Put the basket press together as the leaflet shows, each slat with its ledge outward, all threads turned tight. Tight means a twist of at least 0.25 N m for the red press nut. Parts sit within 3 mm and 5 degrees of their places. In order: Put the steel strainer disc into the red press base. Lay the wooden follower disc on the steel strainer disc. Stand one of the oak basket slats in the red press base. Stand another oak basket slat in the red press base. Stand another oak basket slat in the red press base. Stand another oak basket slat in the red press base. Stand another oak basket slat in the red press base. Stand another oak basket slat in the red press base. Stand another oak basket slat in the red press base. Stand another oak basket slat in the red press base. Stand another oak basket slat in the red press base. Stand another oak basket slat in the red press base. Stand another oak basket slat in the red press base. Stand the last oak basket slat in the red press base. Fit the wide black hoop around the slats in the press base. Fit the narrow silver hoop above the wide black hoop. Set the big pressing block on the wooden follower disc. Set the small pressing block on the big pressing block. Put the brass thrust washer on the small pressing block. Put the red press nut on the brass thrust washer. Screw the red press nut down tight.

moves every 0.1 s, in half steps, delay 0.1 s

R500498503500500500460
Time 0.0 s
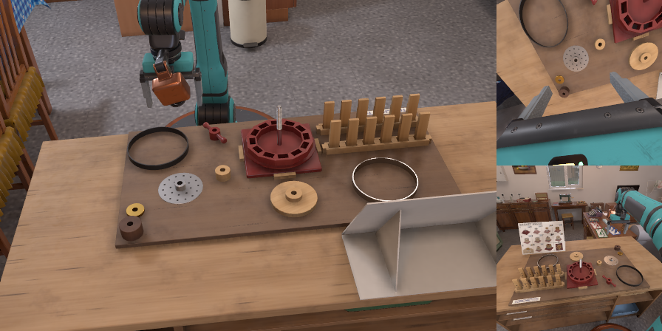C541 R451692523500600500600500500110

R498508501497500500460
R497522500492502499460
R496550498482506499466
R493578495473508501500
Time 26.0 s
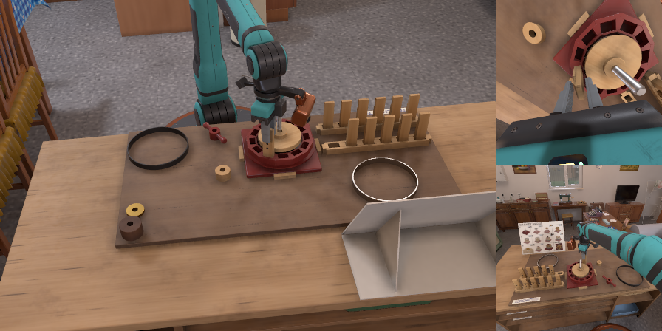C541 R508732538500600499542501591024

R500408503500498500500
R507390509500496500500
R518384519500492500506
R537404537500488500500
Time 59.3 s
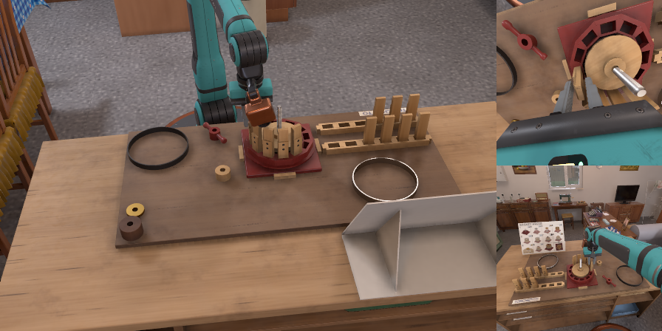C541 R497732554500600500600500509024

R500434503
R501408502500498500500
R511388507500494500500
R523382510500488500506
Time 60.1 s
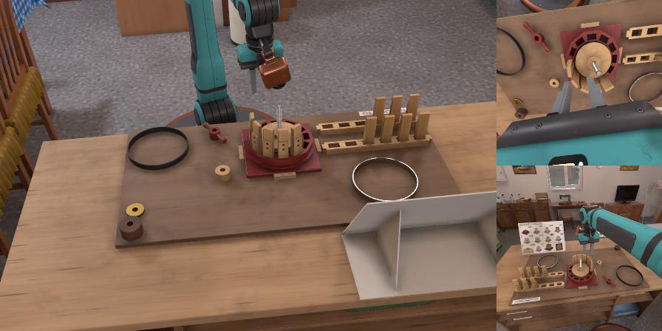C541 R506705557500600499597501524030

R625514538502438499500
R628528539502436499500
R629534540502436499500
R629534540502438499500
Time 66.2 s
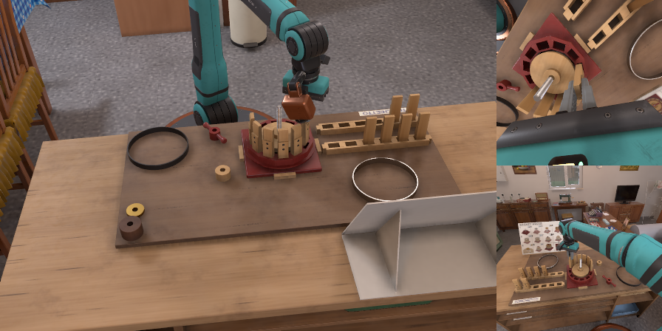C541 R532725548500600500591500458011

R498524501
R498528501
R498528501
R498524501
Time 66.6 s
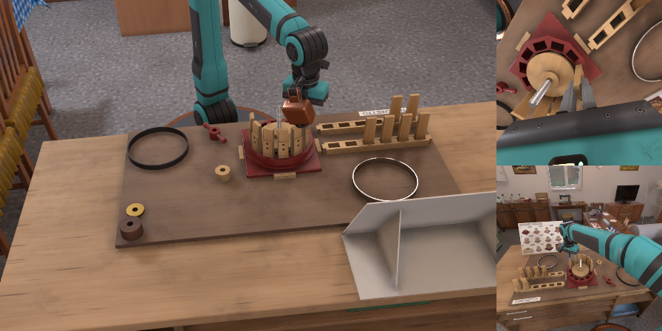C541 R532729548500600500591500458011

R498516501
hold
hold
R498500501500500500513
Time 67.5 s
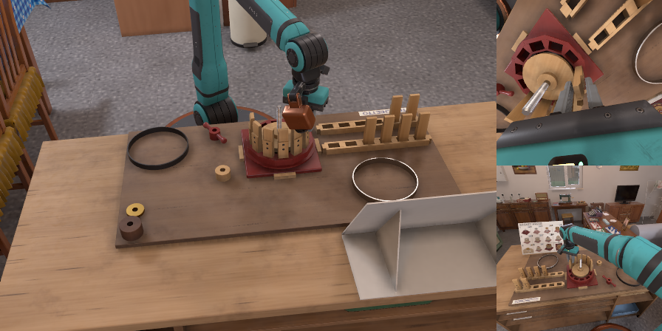C541 R532732548500600500591500458024

R498464501
R500434503
R502408503500502500500
R512388506500510500500
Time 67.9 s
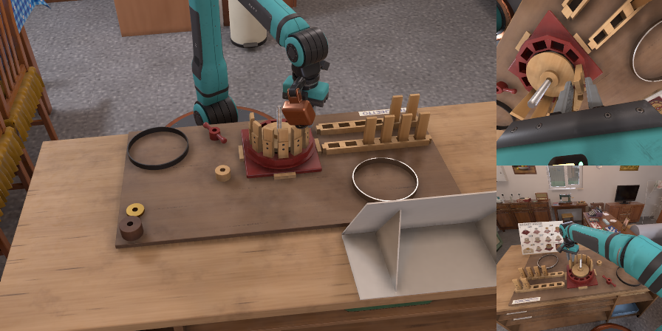C541 R532729548500600500591500458024

R526386507500518500506
R551410513500534500500
R576442519500550500500
R600486523500564500500
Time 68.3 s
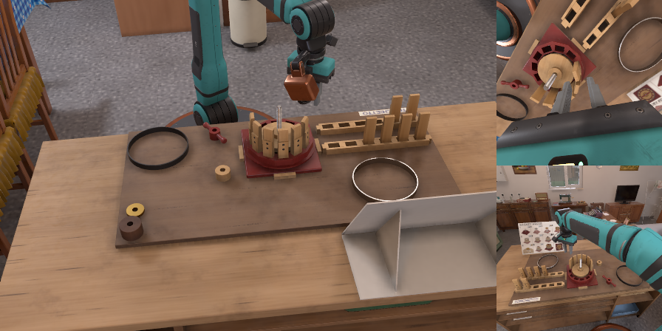C541 R536710549500600500587500450030

R614522524500574500500
R618548526500576500500
R618558526500576500500
R612562526500574497500
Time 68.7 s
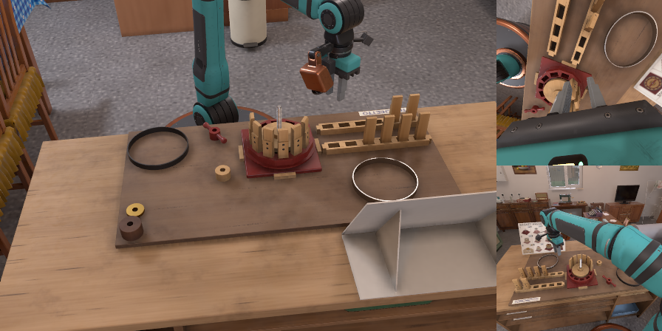C541 R555711552499600500560500420030

R606566523500570497500
R589564521500558497500
R569558516500544500500
R544544511500528500500
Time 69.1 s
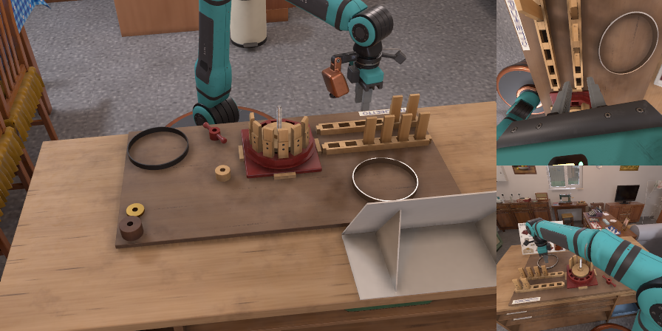C541 R573722556500600500523500403030

R523530507500516500500
R508516504500508497500
R502506503
hold
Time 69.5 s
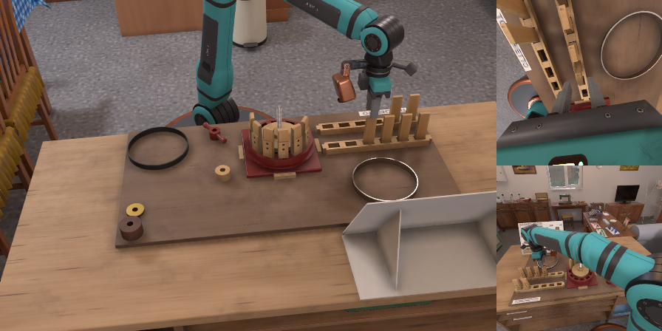C541 R579729557499600500510500400030

R500498503500500500500
hold
hold
R497520502
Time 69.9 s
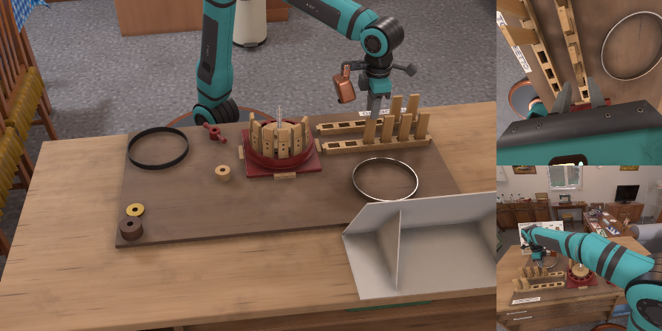C541 R580729557500600500509500400030

R496542501
R497552500
R498546501
R498530501
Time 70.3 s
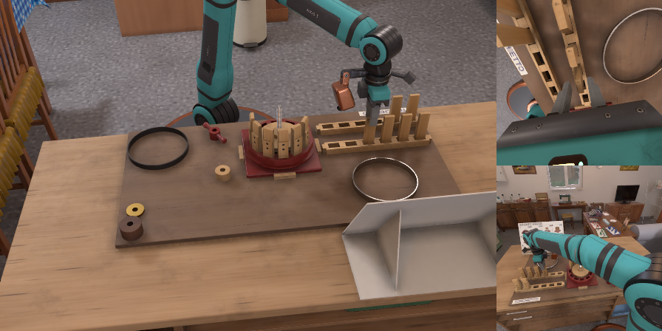C541 R579736557500600500509500400030

hold
hold
hold
R498498504500500500470
hold
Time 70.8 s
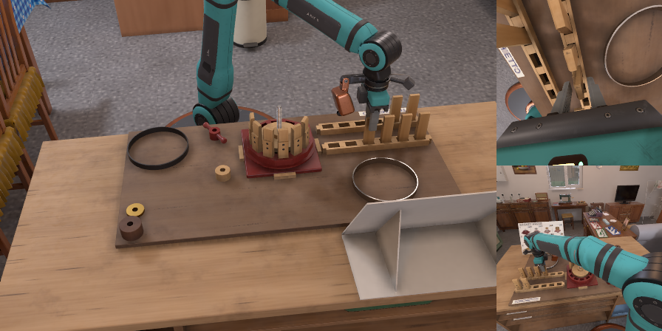C541 R579739557500600500509500400030

hold
hold
R498494501
R498482501
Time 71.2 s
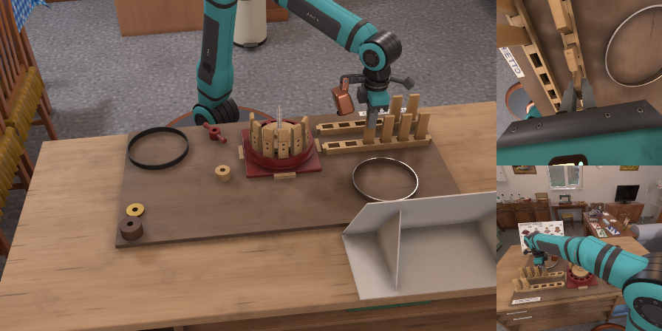C541 R579739557500600500509500400011

R498464501
R497434502
R497406502500498500500
R488384504500496500500
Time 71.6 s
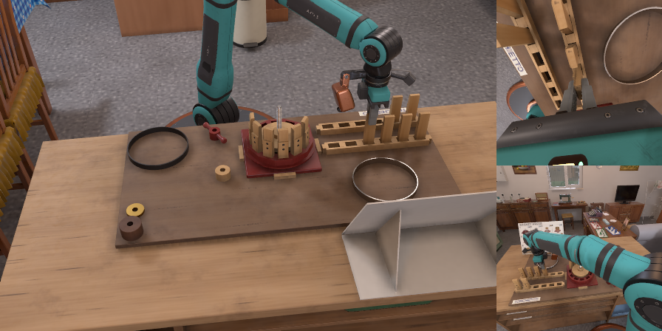C541 R579734557500600500509500400011

R476378509500492500500
R453386515500482500500
R431402522500474500500
R406430529500466500500
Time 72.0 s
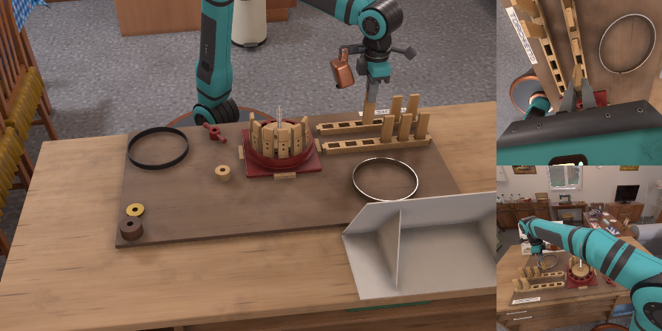C541 R576715558500600500514500401011

R388454533500460500500
R378476533500456500500
R374488531500454500500
R373494527498454501500
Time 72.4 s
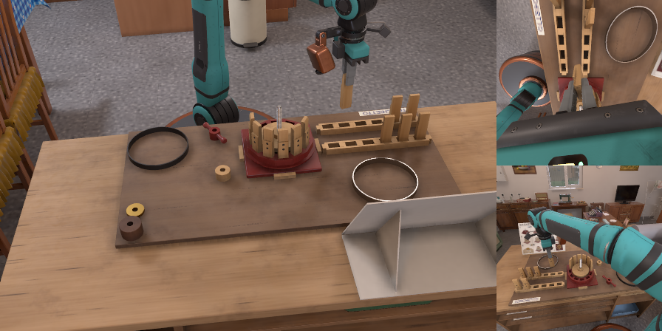C541 R559706563500600500535500406011

R374496521498454501500
R372496512498454501500
R371496505500452500500
R371496498500452500500
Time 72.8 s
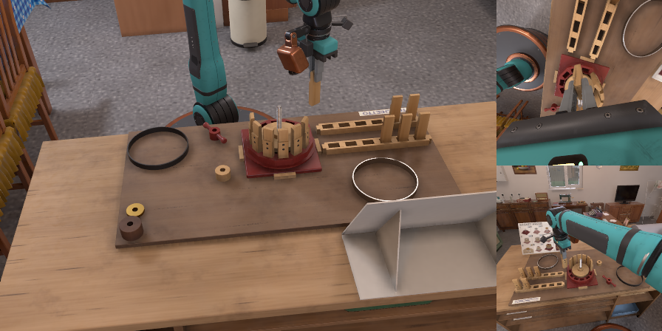C541 R538705566500600500560500420011

R371500495498454501500
R373510491498456501500
R378524488500456503500
R395548487500462503500
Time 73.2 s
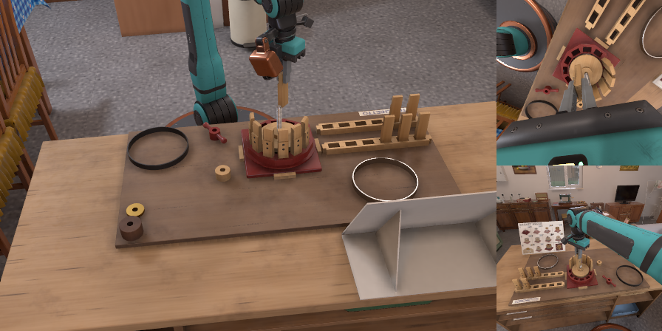C541 R516706566501600500579499439011

R413568487498470501500
R441580493498480501500
R463578496498488501500
R483560498
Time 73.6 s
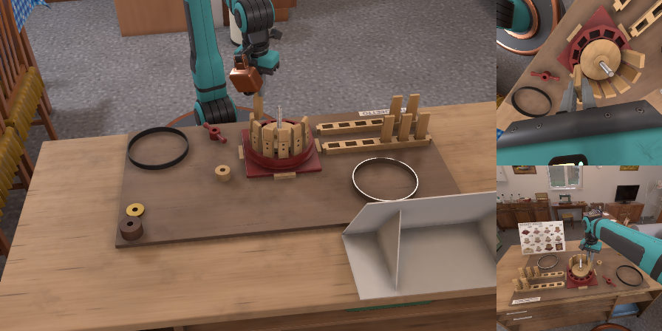C541 R501714564501600501589500455011

R493540501
hold
R498508501
hold
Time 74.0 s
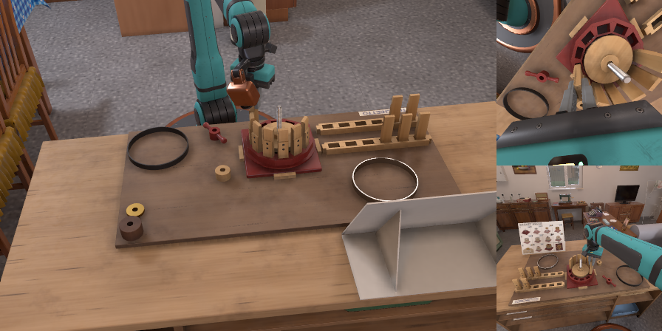C541 R498725564500600500591500458011

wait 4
R501496502
hold
hold
R500498503
hold
hold
R500508503500498500500
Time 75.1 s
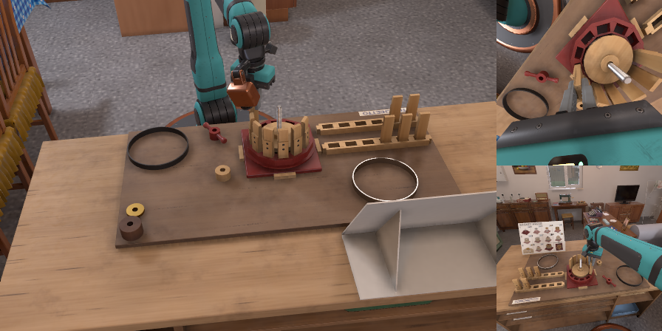C541 R498725564500600500591500458011

R500516503
R500526503
R498530501
R498532501
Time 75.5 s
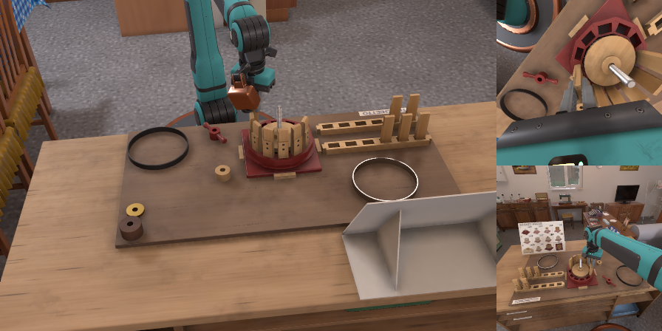C541 R498727564500600500591500459011

R500528500498500501500
R501518502
R500508503
hold
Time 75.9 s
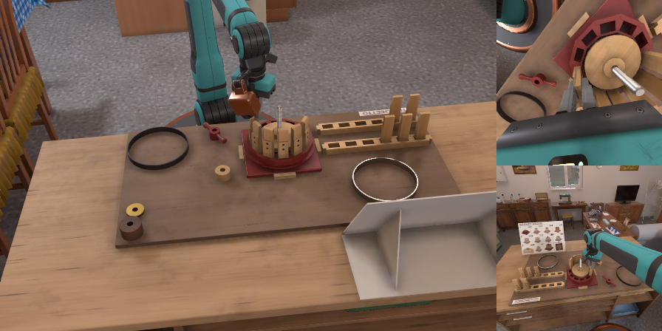C541 R498732564499600500591500459011

hold
R500504503500500500513
hold
hold
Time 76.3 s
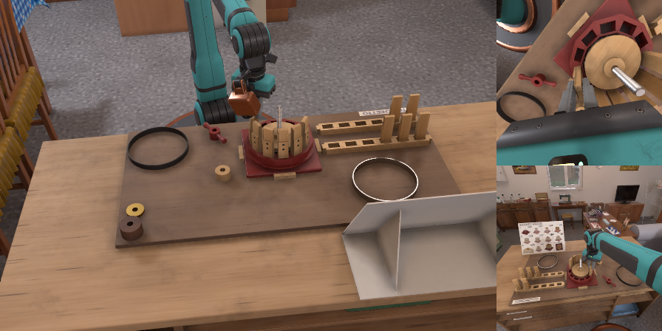C541 R498732564500600500591500459024

hold
R498490501
R498476501
R500450500
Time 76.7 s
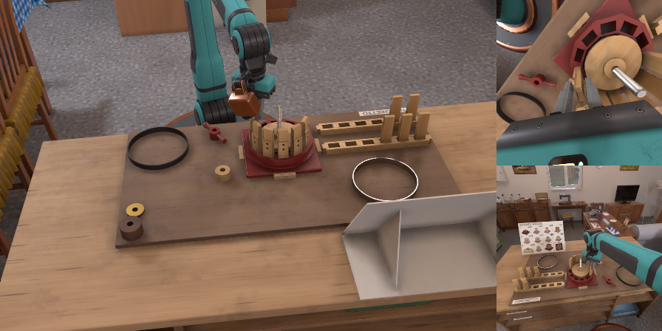C541 R498732564500600500591500459024

R501422502
R507398502500496500500
R514384502500490500500
R534388501500478500506
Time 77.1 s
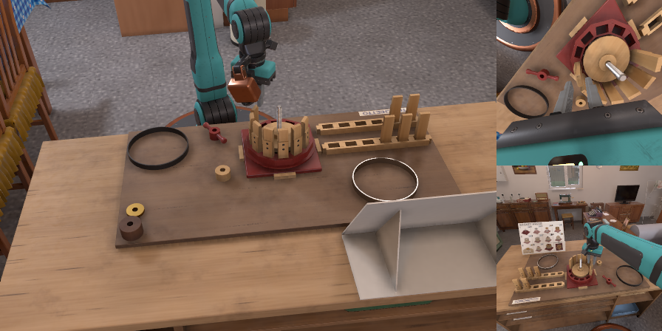C541 R499719564500600499591500460024

R558406500500462500500
R587438497501444502500
R610472497501430502500
R624500496502420499500
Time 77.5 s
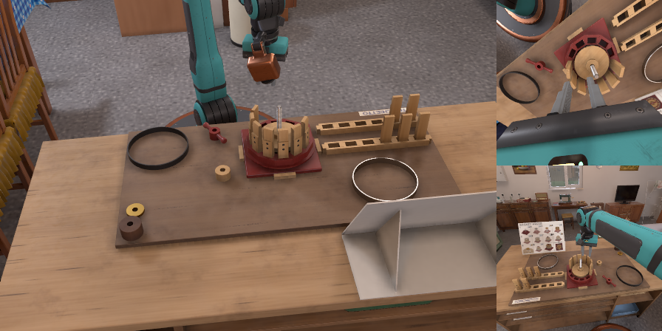C541 R509705563499600499598501482030

R630518496502416499500
R632528495502416499500
R633534497502416499500
R633536497500416497500
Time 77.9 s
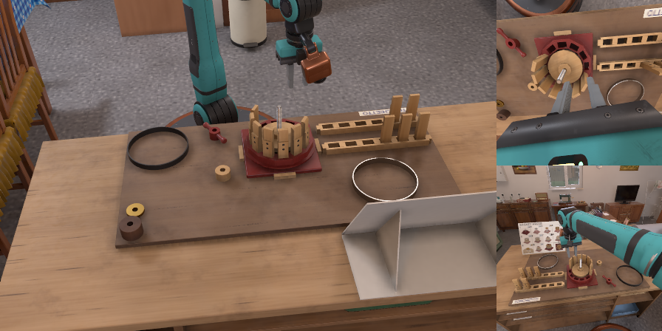C541 R531707561499600500595501530030

R631536498500416497500
R632536495500416497500
R632534495502416499500
R632536495502416499500
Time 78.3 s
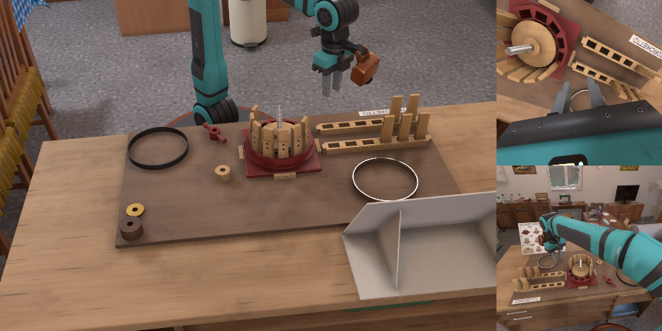C541 R553713560499600500570501572030

R630534496502416499500
R627538496500416497500
R623540497500420497500
R610542497499428498500
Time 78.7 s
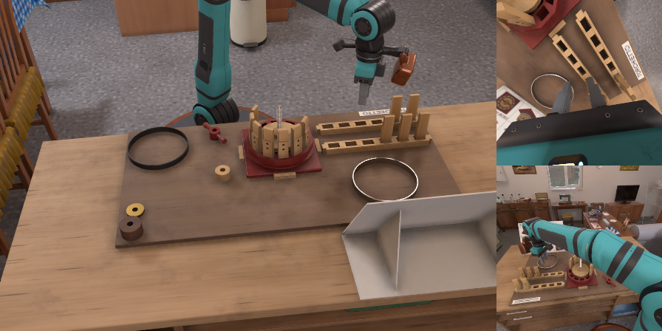C541 R575720559499600500527500596030

R591544499500442500500
R566538499500458500500
R538530500502474499500
R518520501500486497500
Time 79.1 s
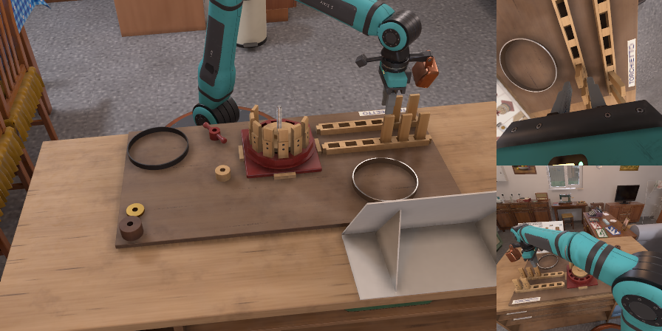C541 R590726558499600500497500600030

hold
hold
hold
hold
R497520500
